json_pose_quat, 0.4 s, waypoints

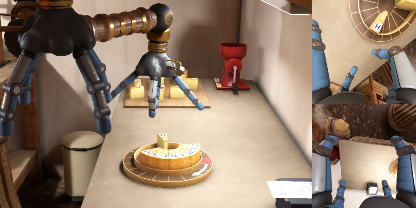R 757 -201 310, 0 0 -100, 0 100 0, 195, tips 0 -110 179, 109 0 179, 0 109 179, -109 0 179. L 507 359 117, -4 -3 -100, 55 -83 1, 69, tips 0 44 179, 146 0 158, 0 -44 179, -146 0 158. Base. Camera 1370 -680 573, -60 73 -31, 77 64 1
{"right": {"position": [0.757, -0.201, 0.310], "rotation": [0.001, 0.000, -1.000, -0.001], "gripper": 0.195, "thumb": [0.000, -0.110, 0.179], "index": [0.109, 0.000, 0.179], "middle": [0.000, 0.109, 0.179], "ring": [-0.109, 0.000, 0.179]}, "left": {"position": [0.507, 0.359, 0.117], "rotation": [0.009, 0.957, 0.289, -0.021], "gripper": 0.069, "thumb": [0.000, 0.044, 0.179], "index": [0.146, 0.000, 0.158], "middle": [0.000, -0.044, 0.179], "ring": [-0.146, 0.000, 0.158]}, "base": [0.000, 0.000, 0.000]}

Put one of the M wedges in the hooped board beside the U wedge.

{"right": {"position": [0.757, -0.200, 0.310], "rotation": [0.001, 0.000, -1.000, 0.000]}, "left": {"position": [0.430, 0.451, 0.117], "rotation": [0.008, 0.873, 0.488, -0.018]}}
